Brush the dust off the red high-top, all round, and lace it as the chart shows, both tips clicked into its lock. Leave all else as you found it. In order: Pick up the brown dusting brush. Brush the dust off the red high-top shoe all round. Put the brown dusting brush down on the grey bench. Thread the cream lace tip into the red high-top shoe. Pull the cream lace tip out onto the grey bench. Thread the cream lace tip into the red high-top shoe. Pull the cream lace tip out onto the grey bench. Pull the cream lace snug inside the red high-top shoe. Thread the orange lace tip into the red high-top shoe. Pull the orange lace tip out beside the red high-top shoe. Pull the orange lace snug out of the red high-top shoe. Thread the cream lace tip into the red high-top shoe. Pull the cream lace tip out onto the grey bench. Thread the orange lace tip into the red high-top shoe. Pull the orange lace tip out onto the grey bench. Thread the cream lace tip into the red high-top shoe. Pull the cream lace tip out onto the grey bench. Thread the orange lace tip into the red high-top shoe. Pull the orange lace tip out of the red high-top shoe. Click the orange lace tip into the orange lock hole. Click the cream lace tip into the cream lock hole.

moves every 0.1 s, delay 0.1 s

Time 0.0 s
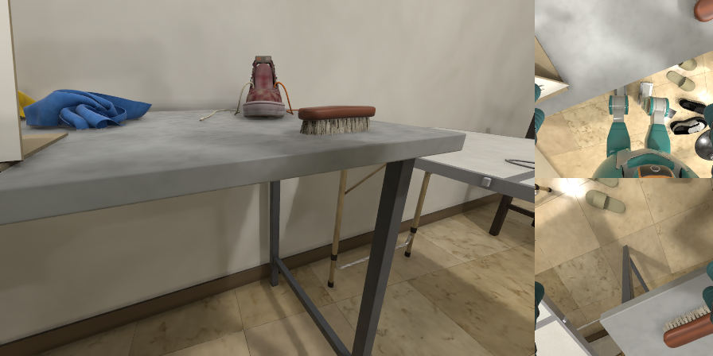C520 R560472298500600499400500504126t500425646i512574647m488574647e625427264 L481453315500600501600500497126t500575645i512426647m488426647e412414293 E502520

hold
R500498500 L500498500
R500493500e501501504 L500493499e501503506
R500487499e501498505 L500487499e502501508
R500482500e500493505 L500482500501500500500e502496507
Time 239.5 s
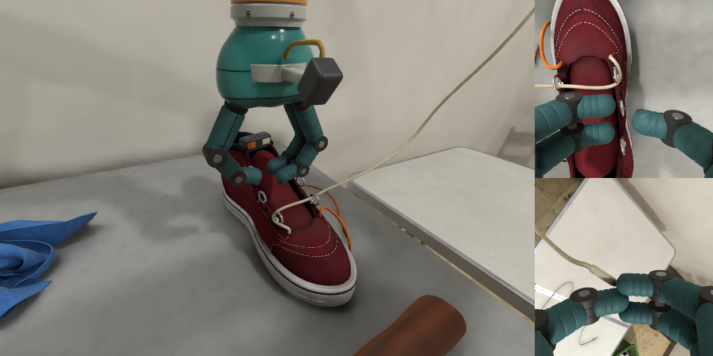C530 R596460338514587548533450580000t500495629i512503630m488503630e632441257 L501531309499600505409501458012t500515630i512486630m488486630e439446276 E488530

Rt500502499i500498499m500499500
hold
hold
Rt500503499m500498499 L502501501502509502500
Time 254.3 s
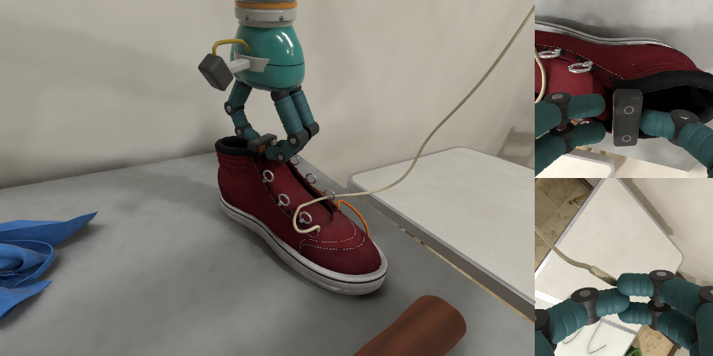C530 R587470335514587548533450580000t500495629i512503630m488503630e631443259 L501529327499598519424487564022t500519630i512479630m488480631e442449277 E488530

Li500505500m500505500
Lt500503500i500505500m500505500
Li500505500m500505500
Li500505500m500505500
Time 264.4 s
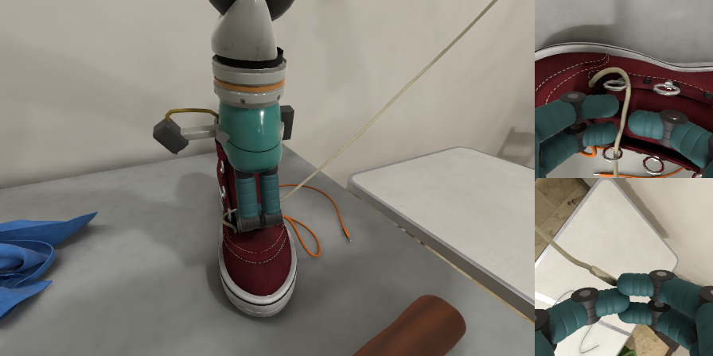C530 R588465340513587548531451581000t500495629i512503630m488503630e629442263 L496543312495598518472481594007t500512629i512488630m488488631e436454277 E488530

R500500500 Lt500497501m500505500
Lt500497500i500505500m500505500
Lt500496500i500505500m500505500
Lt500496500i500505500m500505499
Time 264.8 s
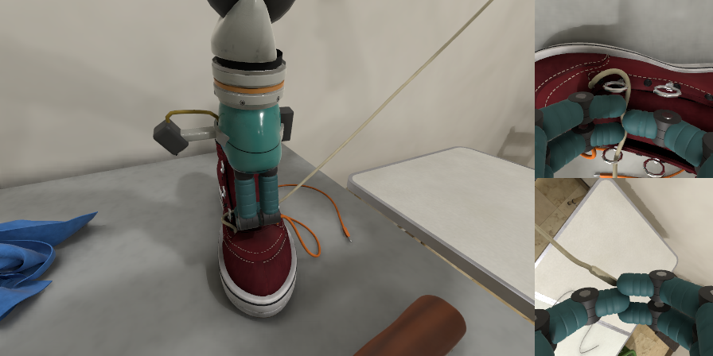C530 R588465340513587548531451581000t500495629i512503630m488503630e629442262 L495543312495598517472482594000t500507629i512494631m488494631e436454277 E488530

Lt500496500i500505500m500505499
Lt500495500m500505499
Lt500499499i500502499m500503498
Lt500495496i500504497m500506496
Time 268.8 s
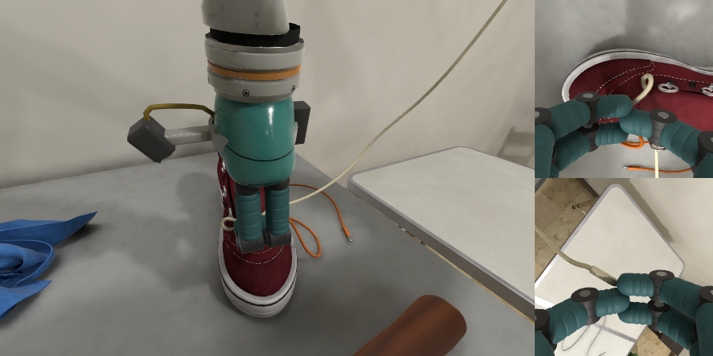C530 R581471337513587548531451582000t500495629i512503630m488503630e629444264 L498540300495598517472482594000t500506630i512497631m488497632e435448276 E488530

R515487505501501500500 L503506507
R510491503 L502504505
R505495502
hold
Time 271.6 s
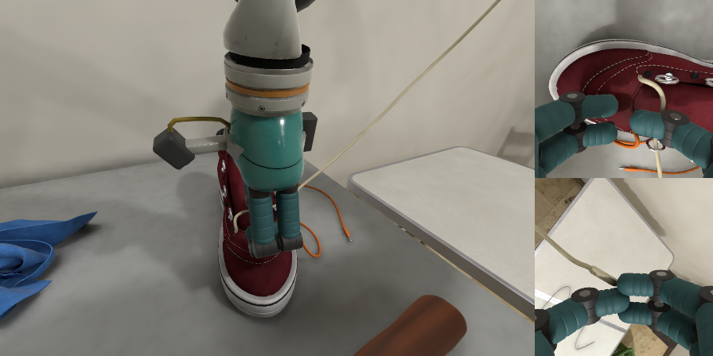C530 R593460341513587548531451581000t500495629i512503630m488503630e629442262 L499542303495598517472482594008t500513629i512488630m488488631e438451277 E488530

hold
hold
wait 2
R501499500 L500495499t500503500i500497500m500497500
R502498500500499500500 L500490498
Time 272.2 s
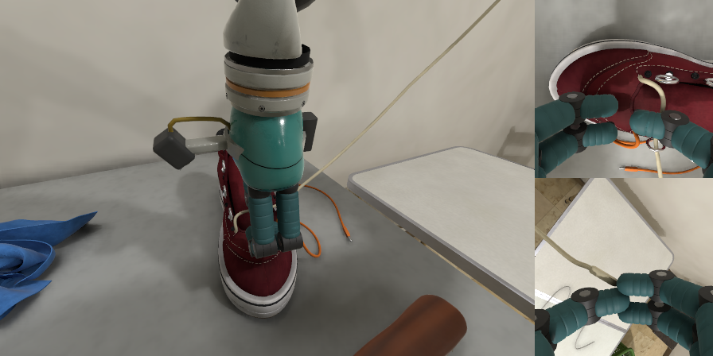C530 R593460341513587548531451581000t500495629i512503630m488503630e629442262 L499542303495598517472482594008t500513629i512488630m488488631e438451277 E488530

R504497501 L499484497500496499500
R505496502 L496482496501489498500
R505496502 L489484495502474496500
R504496501 L482490494502460494500e483489494
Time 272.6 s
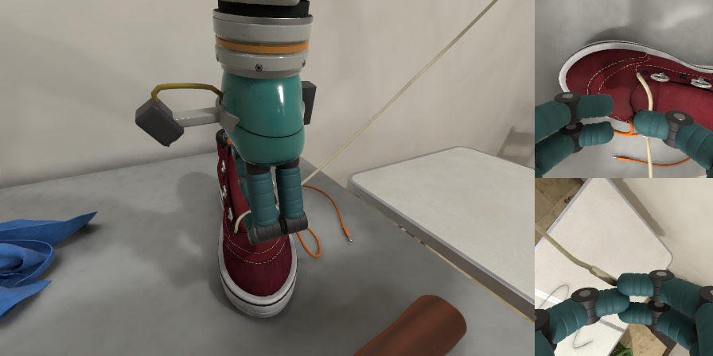C530 R595458342512587548531451581000t500495629i512503630m488503630e629441262 L498535301495598517461482590014t500516629i512485630m488485631e436448276 E488530

R503496501 L479493493502453492500e481491494
R503497501 L478494493502450492500e479492493
L477495492502448492500e478495493
R501499500 L477494493503447492500e477494491
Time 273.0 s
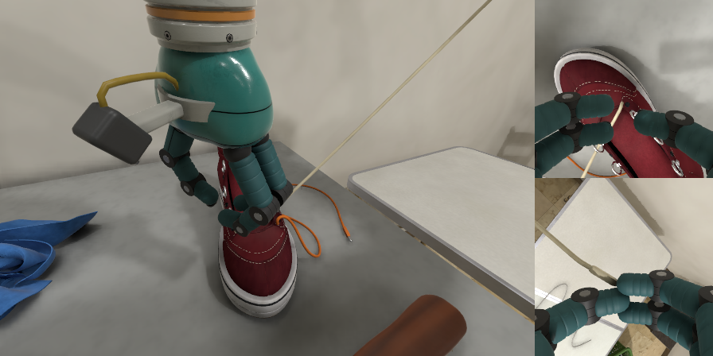C530 R596457342513587548530451582000t500495629i512503631m488503630e629441262 L490533299495598517415487551014t500516629i512485630m488485631e428444274 E488530

L477495493503448492500e477496491
L477495493503448492500e477496490
L478495493502449491500e477496489
L477494493503448491500e477495488
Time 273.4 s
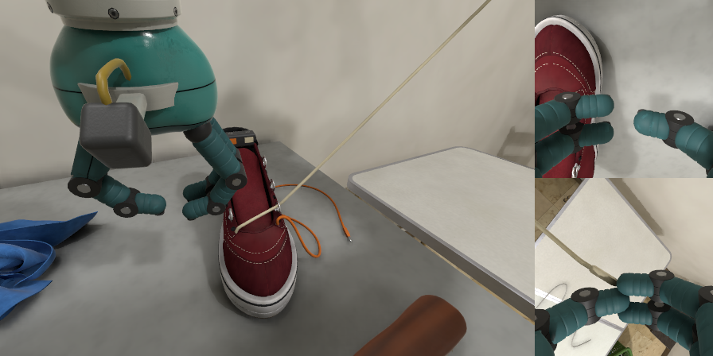C530 R596457342513587548530451581000t500495629i512503631m488503630e629441262 L479530295495598517405501467014t500516629i512485630m488485631e418442270 E488530

L477495492502448492500e478497488
L477495493502448492500e478498487
L478494493503449492500e479497486
L478495493503449492500e479498485
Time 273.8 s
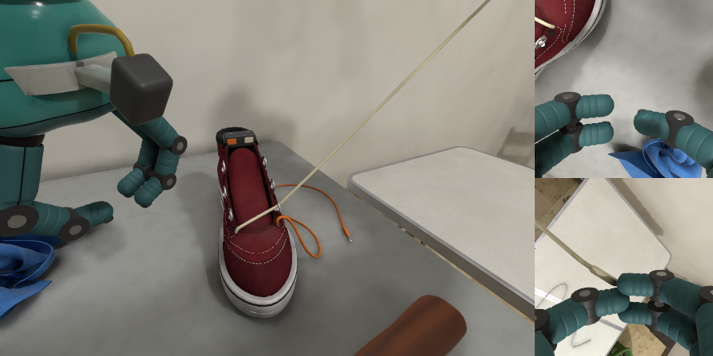C530 R596457342513587548531451581000t500495629i512503631m488503630e629441262 L469528292495598517456513411014t500516629i512485630m488485631e408440264 E488530

L478495493503449492500e479498484
L477494493503448491500e479497483
L477495493502448491500e480499483
L479495493502451492500e481499483
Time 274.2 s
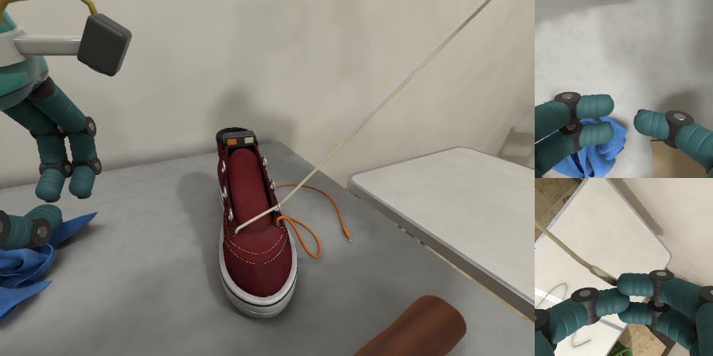C530 R596457342513587548531451582000t500495629i512504631m488503630e629441262 L459525289495598517531518407014t500516629i512485630m488485631e399439257 E488530

L483495495502461494500
L488498496501472496500
L494499498501485498500
hold
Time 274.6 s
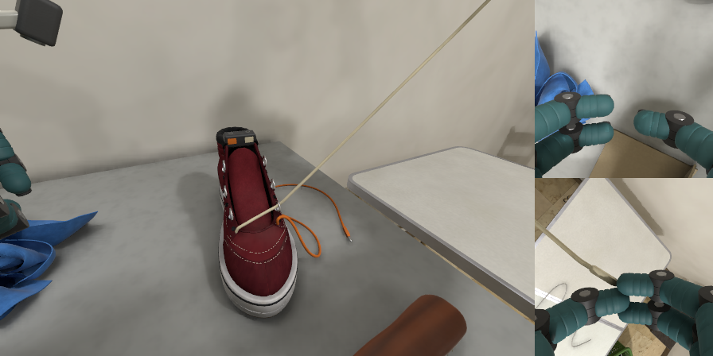C530 R596457342513587548530451581000t500495629i512503631m488503630e629441262 L453524287495598517574515435014t500516629i512485630m488485631e392439251 E488530

hold
R490497499500500502500
R477493499499499505500
R462490498498499508500e487497518
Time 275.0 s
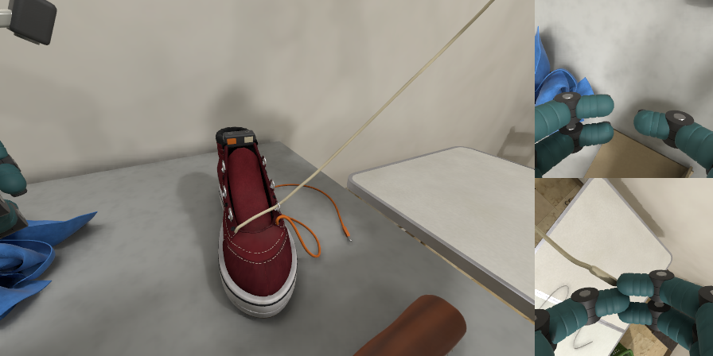C530 R593456342511587548531451582000t500495629i512504631m488503630e629441262 L453524287495598517575515436014t500516629i512485630m488485631e391439251 E488530

R452488498497499510500e482495522
R446486498496498511500
R444484497497498512500
R445488497496498512500
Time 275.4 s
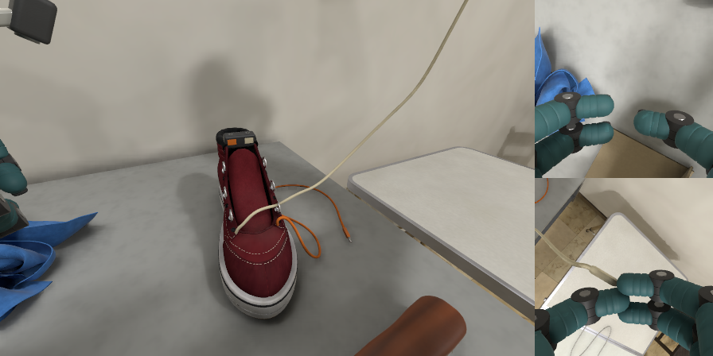C530 R572451341496590544536460584000t500495629i512504630m488503630e622440272 L453524287495598517575515436014t500516629i512485630m488485631e392439250 E488530

R446486497496498512500
R446486498497498512500
R446490499497498511500
R449502502498497507500
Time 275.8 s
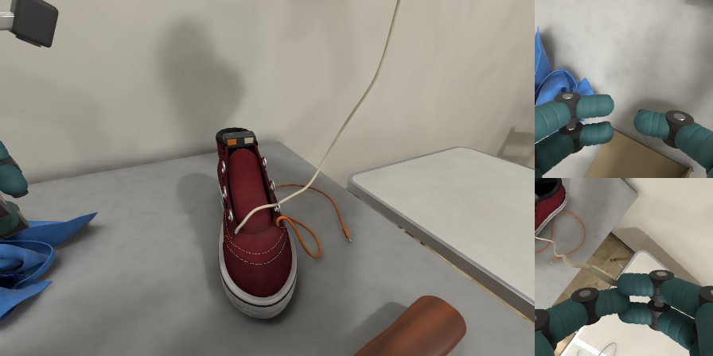C530 R549445340480590539540471587000t500495629i512504631m488503630e610439282 L453524287495598517575515436014t500516629i512485630m488485631e392439251 E488530

R452515506501497503500e478504516
R456528510503497499500e480508515
R458535512504496497500e478512516
R458537513504496496500e476514515
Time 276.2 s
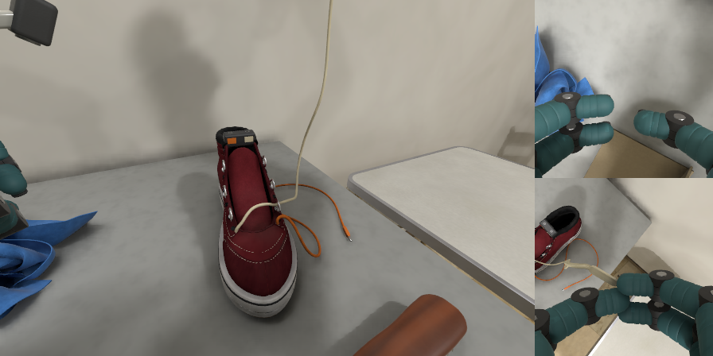C530 R528453343476589539537471589000t500495629i512504631m488503630e600440290 L453524287495598517575515436014t500516629i512485630m488485631e391439251 E488530

R459539513504497496500
R464539516504498496500
R469542520504498497500
R478543525505499498500
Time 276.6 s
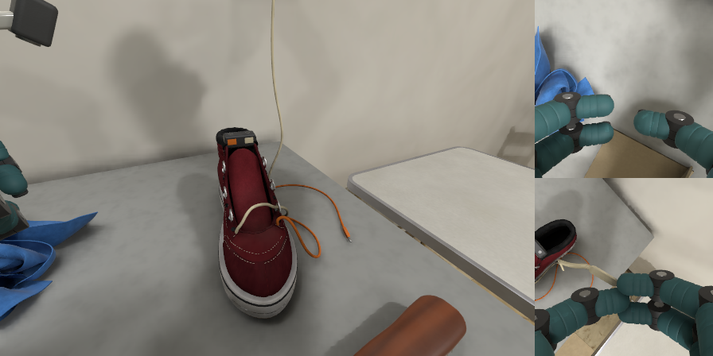C530 R512470349480588543531464588000t500495629i512504631m488503630e588446296 L453524287495598517575515436014t500516629i512485630m488485631e392439251 E488530

R485545529505500499500
R489546531505501499500
R489546532506501499500e487521505
R489547532506502499500
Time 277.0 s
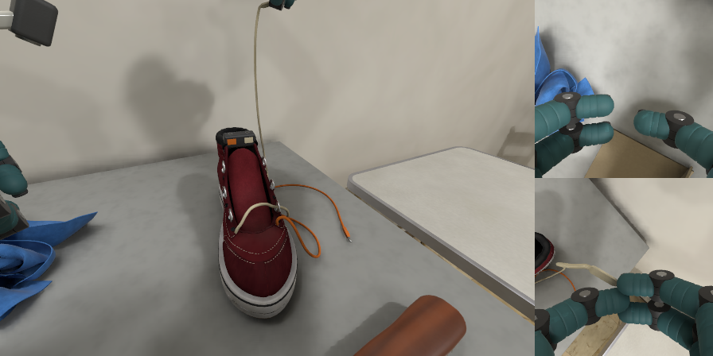C530 R505489362482586548530458586000t500495629i512504631m488503630e581456300 L453524287495598517575515436014t500516629i512485630m488485631e392439251 E488530

R491547531505503500500
R498547529502508504500
R507548526499514509500
R516548523497521513500
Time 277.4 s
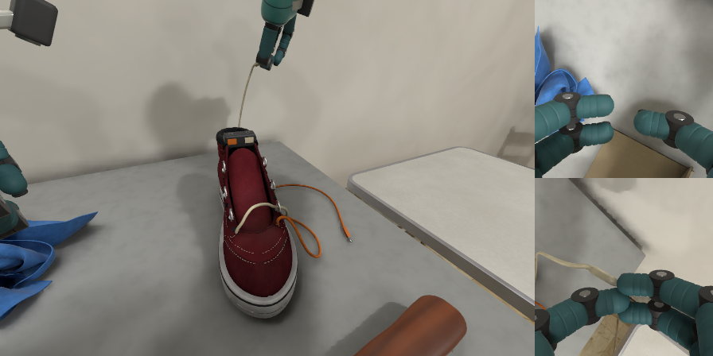C530 R503510375484583554539455581000t500495629i512504631m488503630e574466302 L453524287495598517575515436014t500516629i512485630m488485631e392439251 E488530

R522549520494526516500e502527497
R523548515492527516500
R521545508491527515500
R519542496487528513500
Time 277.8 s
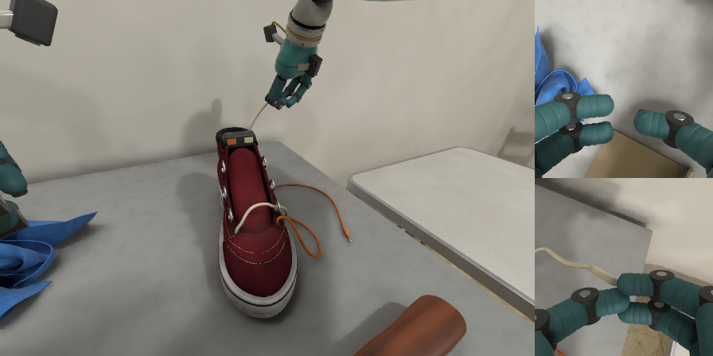C530 R511530382485585551574475563000t500495629i512504631m488503630e573478301 L453524287495598517575515436014t500516629i512485630m488485631e392439251 E488530

R518538486484528510500
R517537480483528508500
R516535479484527507500
R514531478483525504500
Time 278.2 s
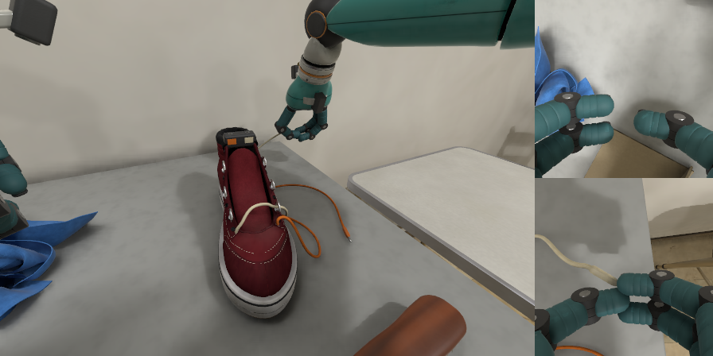C530 R519547376491593535596498530000t500495629i512504631m488503630e573487299 L453524287495598517575515436014t500516629i512485630m488485631e392439251 E488530

R512528476483522501500e494507499
R510523475483518499500e493504499
R509519474484515498500e494505499
R507513475487512498500e497505498
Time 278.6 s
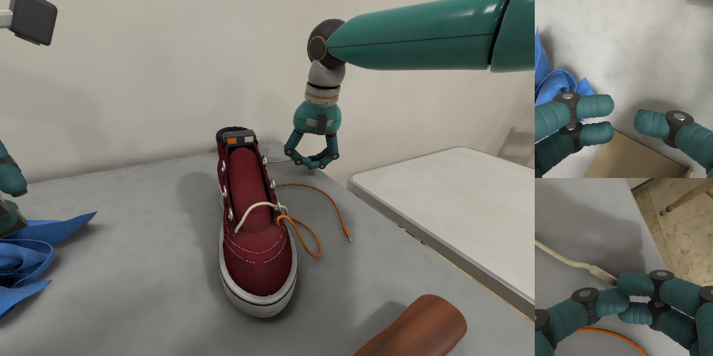C530 R524557367496599516600504501000t500495629i512504631m488503630e571491298 L453524287495598517575515436014t500516629i512485630m488485631e391439251 E488530

R507511475490510498500 L500500500
R507506478494506499500
R507503480497504499500
R506501482498502499500
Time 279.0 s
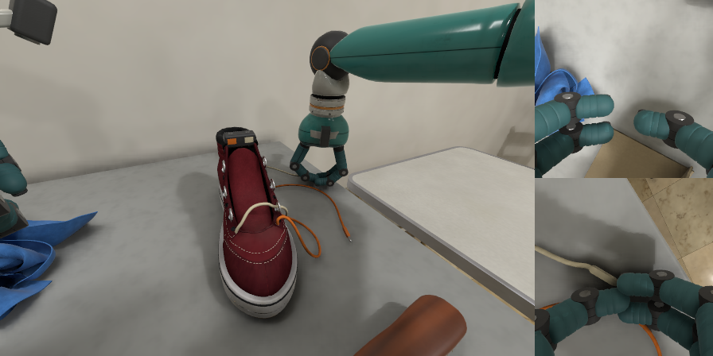C530 R527562355500600501599500486000t500495629i512504631m488503630e573494297 L453524287495598517575515436014t500516629i512485630m488485631e392439251 E488530

R505500484
R504500487
R503500491
R501500495
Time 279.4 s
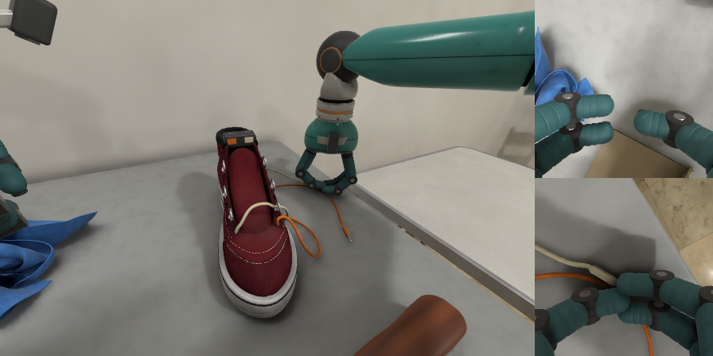C530 R529562348501600500599499485000t500495629i512504631m488503630e580495295 L453524287495598517575515436014t500516629i512485630m488485631e391439251 E488530

hold
hold
hold
R501500500500501501500
R503500499500502501500
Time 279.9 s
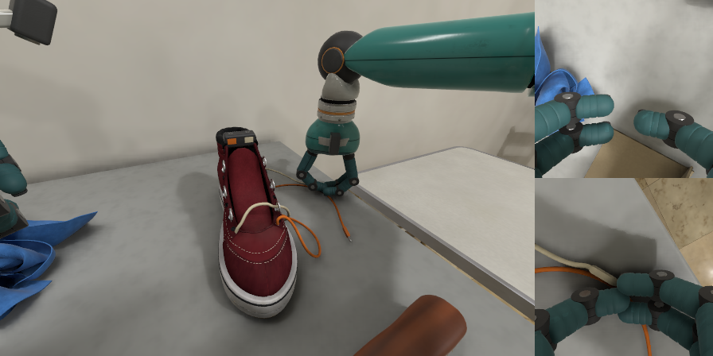C530 R529562347500600500599500485000t500495629i512504631m488503630e581496294 L453524287495598517575515436014t500516629i512485630m488485631e391439251 E488530

R506500497500504500500
R508500496500505500500
R508500497500504500500
R505500498500503500500
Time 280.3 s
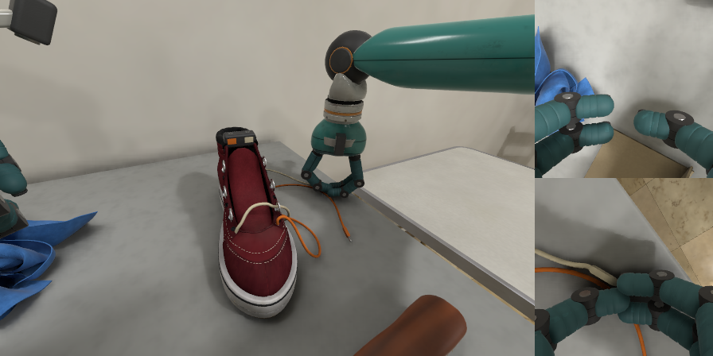C530 R532562346500600500598500479000t500495629i512504631m488503630e584496293 L453524287495598517575515436014t500516629i512485630m488485631e391439251 E488530

hold
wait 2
Rt500503498i500497498m500499499
Rt500497499i500503499m500504500
Rt500491501i500509500m500510501
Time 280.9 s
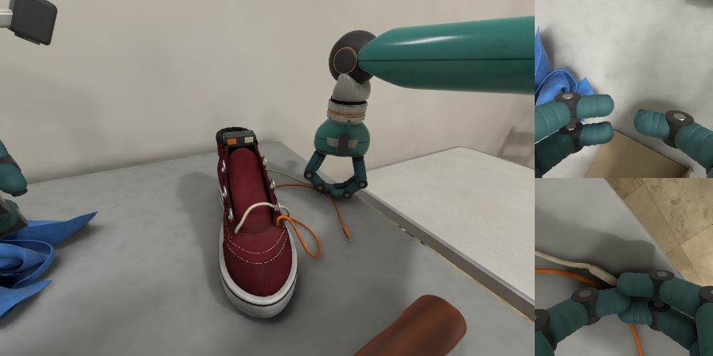C530 R533562346500600500597500477000t500495629i512504631m488503630e585496293 L453524287495598517575515436014t500516629i512485630m488485631e391439251 E488530

Rt500489501i500511501m500511501
Rt500491501i500509501m500509501
Rt500496500
hold
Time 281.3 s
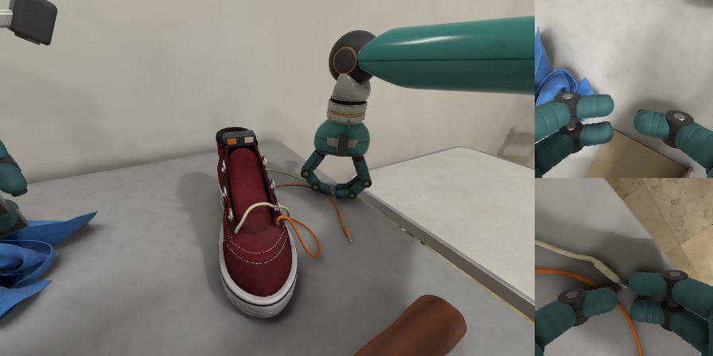C530 R533562346500600500597500477011t500485630i512513631m488513631e585496293 L453524287495598517575515436014t500516629i512485630m488485631e391439251 E488530

hold
hold
hold
R501495500
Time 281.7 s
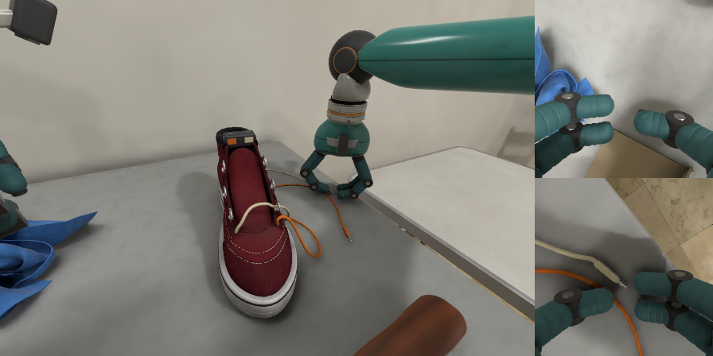C530 R533562346500600500597500477014t500484629i512515631m488515631e585496293 L453524287495598517575515436014t500516629i512485630m488485631e391439251 E488530

R501490500
R500486499500495500500
R500486497500486500500
R499491493500471500500e508491501
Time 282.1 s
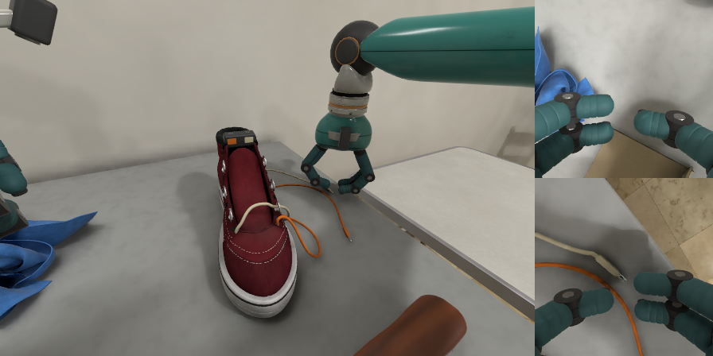C530 R533559346500600500598500480014t500484629i512515631m488515631e586495293 L453524287495598517575515436014t500516629i512485630m488485631e391439251 E488530

R499497488500457500500e509492500
R499501487500450500500e509494499
R499501486499448500500
R499502486499447499500
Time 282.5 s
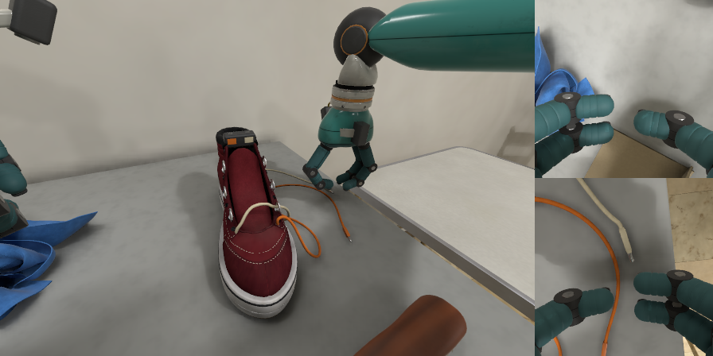C530 R532556341499600501593500536014t500484629i512515631m488515631e590492293 L453524287495598517575515436014t500516629i512485630m488485631e391439251 E488530

R499502486500446500500
R499502487500445500500
R499502487500446500500
R499502486500446499500e506493500
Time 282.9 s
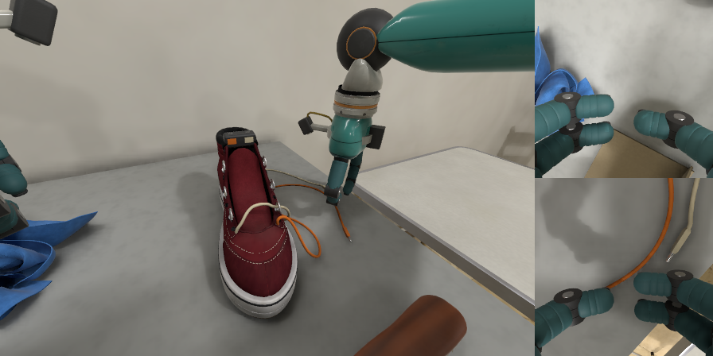C530 R532557335500600500540500592014t500484629i512515631m488515631e593490292 L453524287495598517575515436014t500516629i512485630m488485631e392439251 E488530

R499502486500446499500e506492500
R499501487499446500500e505493500
R499501487499447500500
R499502486500446500500
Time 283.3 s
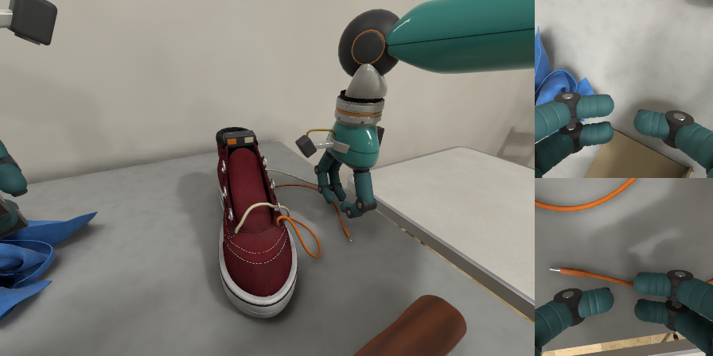C530 R531558329500600500462500593014t500484629i512515631m488515631e596488292 L453524287495598517575515436014t500516629i512485630m488485631e392439251 E488530

R499502487500448499500
R499501490500459499500
R499501493500471500500
R500501496499484500500
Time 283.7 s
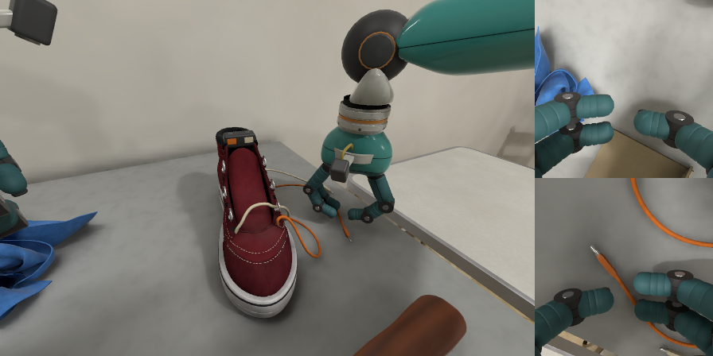C530 R531559324500600500410500544014t500484629i512515631m488515631e597486292 L453524287495598517575515436014t500516629i512485630m488485631e391439251 E488530

hold
hold
hold
R500502499501501500500
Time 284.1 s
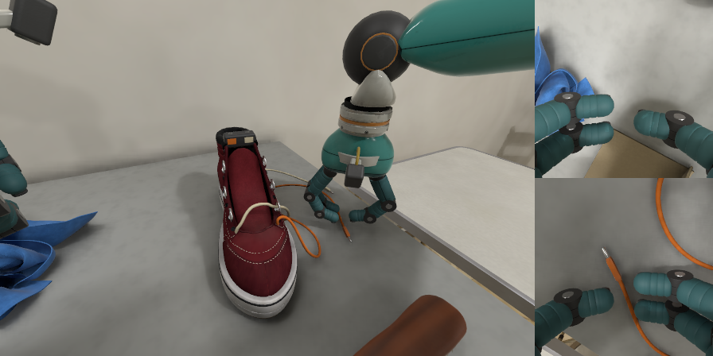C530 R531559323500600500405500531014t500484629i512515631m488515631e598486292 L453524287495598517575515436014t500516629i512485630m488485631e391439251 E488530

R501505499501502500500
R503507498500502500500
R503507498500502500500
hold
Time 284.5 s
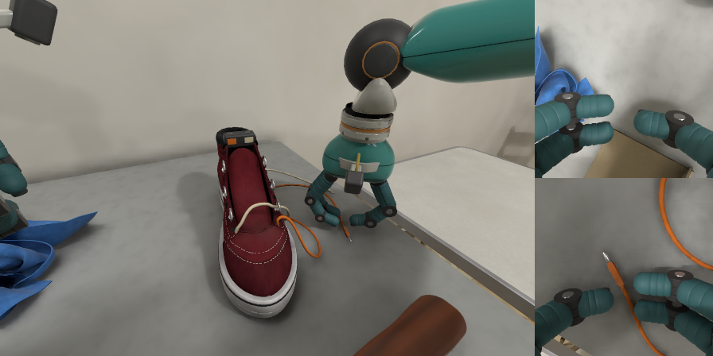C530 R531560323500600500405500532014t500484629i512515631m488515631e598487291 L453524287495598517575515436014t500516629i512485630m488485631e392439251 E488530

R500502500
hold
hold
hold
R500502500
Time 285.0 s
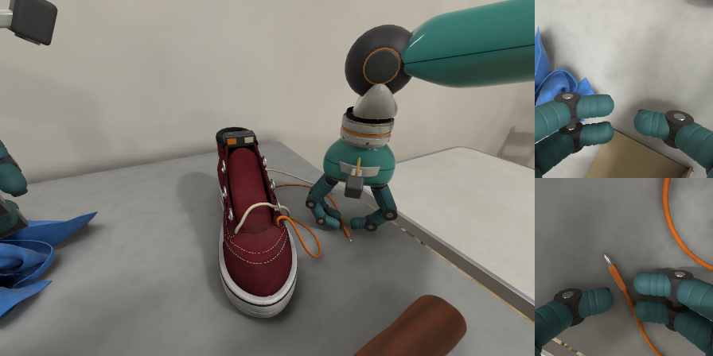C530 R532562322500600501406500533014t500484629i512515631m488515631e598488291 L453524287495598517575515436014t500516629i512485630m488485631e392439251 E488530

R500504500
R500506500
R500506500
R500506500
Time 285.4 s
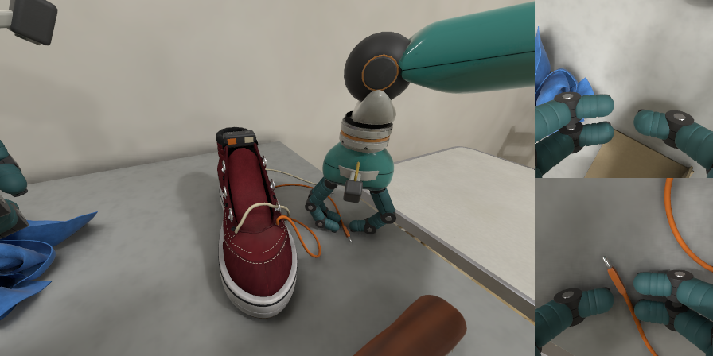C530 R532563322500600501406500533014t500484629i512515630m488515631e598488291 L453524287495598517575515436014t500516629i512485630m488485631e391439251 E488530

R500500500
hold
hold
hold
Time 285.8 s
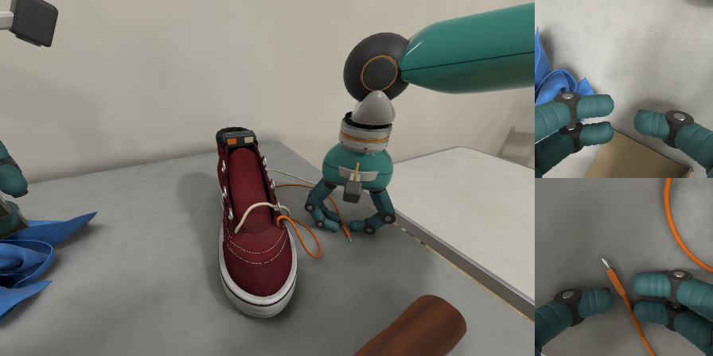C530 R532563322500600500406500533014t500484629i512515630m488515630e598488291 L453524287495598517575515436014t500516629i512485630m488485631e392439251 E488530

hold
Ri500501501
R501500500
R501499500
R501498499
R501499499
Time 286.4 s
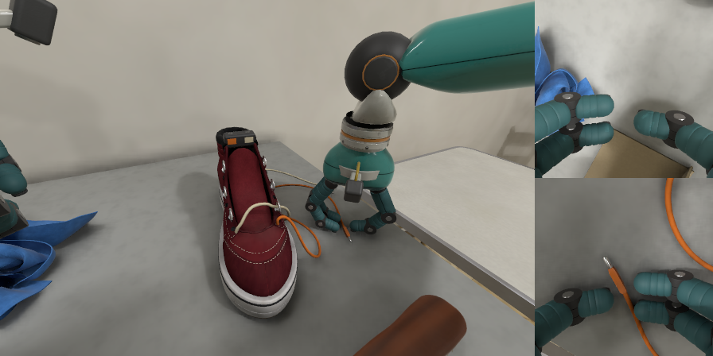C530 R532563322500600501406500533014t500484629i512515631m488515631e598488291 L453524287495598517575515436014t500516629i512485630m488485631e391439251 E488530

R501501500
hold
Ri500500499
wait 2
Rt500505500i500495500m500495500
hold
